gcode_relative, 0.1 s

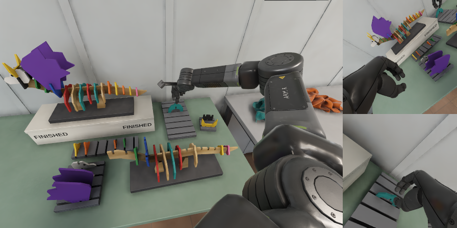R 549 -507 901, 5 -3 -100, 86 -50 6, 13, tips 15 32 124, 24 60 125, 6 61 125, -10 40 66, -22 39 60. L 447 202 1103, 5 -3 -100, -76 64 -6, 12, tips 15 -33 124, 24 -60 126, 6 -60 125, -10 -40 66, -22 -39 59. Base. Head -40 41. Camera 70 -55 1408, 55 -48 -68, -65 -76 2

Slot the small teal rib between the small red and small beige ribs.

T1 G91 G1 X-0.9 Y0.7 Z-5.4 A0.1 B0.0 C-0.5 S12.9
